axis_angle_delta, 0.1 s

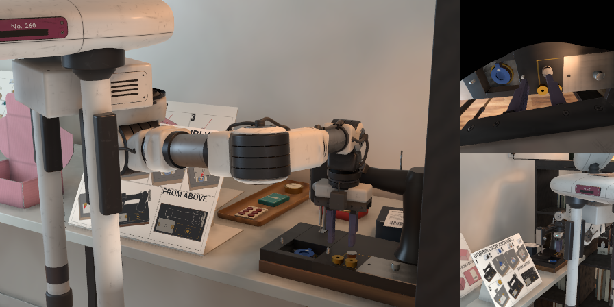R 625 -186 947, 0 0 -100, 54 -84 0, 34. Base. Camera -306 -1258 1505, 50 82 -26, 85 -52 0

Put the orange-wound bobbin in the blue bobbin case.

position: 1.3 -1.7 0.0; rotation: -0.03 -0.01 1.00 9.8
base: 0.0 0.0 0.0
